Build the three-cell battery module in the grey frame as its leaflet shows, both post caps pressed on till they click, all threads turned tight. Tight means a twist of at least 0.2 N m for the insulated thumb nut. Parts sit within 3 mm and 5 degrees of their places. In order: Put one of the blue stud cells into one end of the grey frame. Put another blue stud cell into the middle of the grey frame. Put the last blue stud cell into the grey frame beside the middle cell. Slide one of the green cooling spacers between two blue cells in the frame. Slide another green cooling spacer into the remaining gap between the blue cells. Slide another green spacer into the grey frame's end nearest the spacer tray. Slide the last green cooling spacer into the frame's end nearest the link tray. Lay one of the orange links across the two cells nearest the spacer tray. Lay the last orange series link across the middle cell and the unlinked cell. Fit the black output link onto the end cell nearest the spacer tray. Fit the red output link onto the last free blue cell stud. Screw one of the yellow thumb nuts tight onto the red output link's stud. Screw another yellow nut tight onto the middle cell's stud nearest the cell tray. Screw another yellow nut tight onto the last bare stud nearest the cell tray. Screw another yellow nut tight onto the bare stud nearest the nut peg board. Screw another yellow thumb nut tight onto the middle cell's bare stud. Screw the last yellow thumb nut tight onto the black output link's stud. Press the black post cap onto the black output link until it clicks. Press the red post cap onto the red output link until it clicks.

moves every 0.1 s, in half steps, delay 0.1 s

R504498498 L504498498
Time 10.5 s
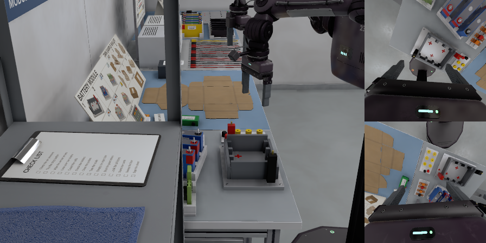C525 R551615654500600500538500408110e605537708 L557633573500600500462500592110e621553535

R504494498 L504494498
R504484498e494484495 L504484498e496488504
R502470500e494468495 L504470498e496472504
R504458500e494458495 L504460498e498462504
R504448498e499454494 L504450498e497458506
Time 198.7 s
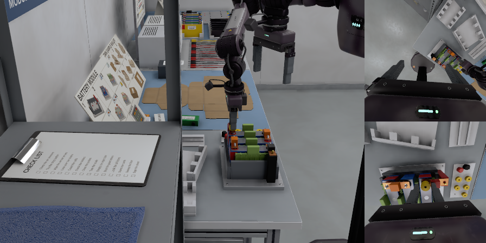C525 R544673606500600501480499598032e561574671 L560601534500600500449500586110e629521506

R502498500500384500500
R502498500500384502500
R502498500500386502500e495488493
R504498500500386500500
R504498498500384500500
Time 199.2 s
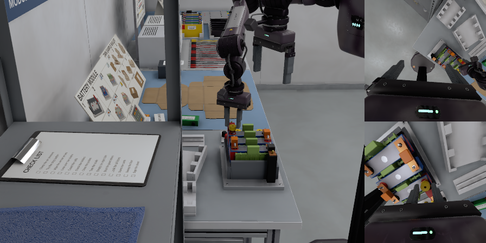C525 R544673606499600500407499536032e561572671 L560601534500600500449500586110e629521506

R504498498500384500500
R502498498500390500483
R502498500500410500500e493488489
R502498500500434500500
R504498498500466500500
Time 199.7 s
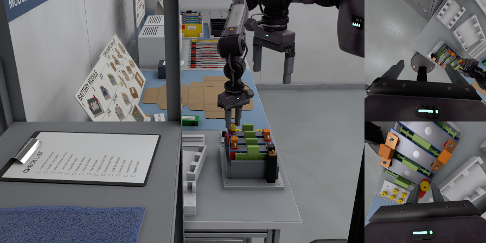C525 R544673606500600500421500438026e560569670 L560601534500600500449500586110e629521506

R502498498500490500500
hold
hold
hold
hold
R502498498500550500500
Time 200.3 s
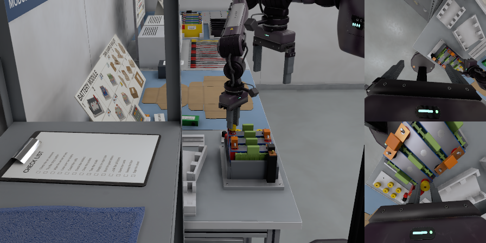C525 R544673606500600500432500427024e559568669 L560601534500600500449500586110e629521506

R502498498500600500500
R504498498500614500500
R504498498500614500500
R504498498500616500500
R504498498500614500500e500506498
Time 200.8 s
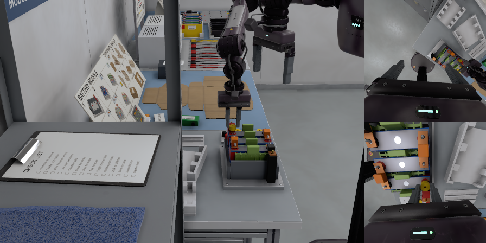C525 R544673606500600500401500511024e560571670 L560601534500600500449500586110e629521506

R504498498500614500500
R502498498500616500500
R502498498500616500500
R504498498500614500500
R504498498500614502500
